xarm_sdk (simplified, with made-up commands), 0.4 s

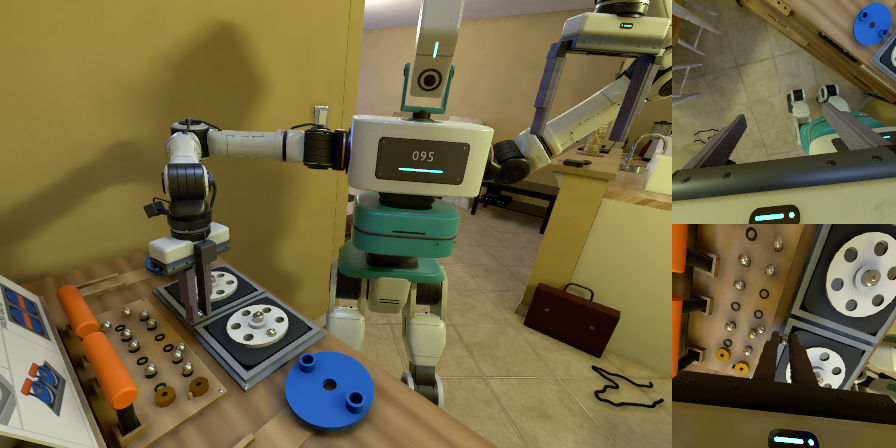R 371 -436 870, 1 -1 -100, -87 49 -1, 17. L 294 220 1249, 0 0 -100, 0 -100 0, 128. Base. Camera 866 -182 1272, -93 0 -37, -3 100 7
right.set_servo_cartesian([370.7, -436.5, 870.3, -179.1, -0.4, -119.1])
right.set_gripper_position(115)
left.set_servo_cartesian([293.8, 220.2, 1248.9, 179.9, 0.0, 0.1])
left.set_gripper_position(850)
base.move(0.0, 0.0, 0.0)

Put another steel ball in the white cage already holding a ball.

right.set_servo_cartesian([319.3, -371.1, 863.6, -180.0, -0.3, -115.8])
right.set_gripper_position(77)
left.set_servo_cartesian([294.0, 220.1, 1248.9, 179.9, 0.0, 0.1])
base.move(-0.3, 0.0, 0.0)
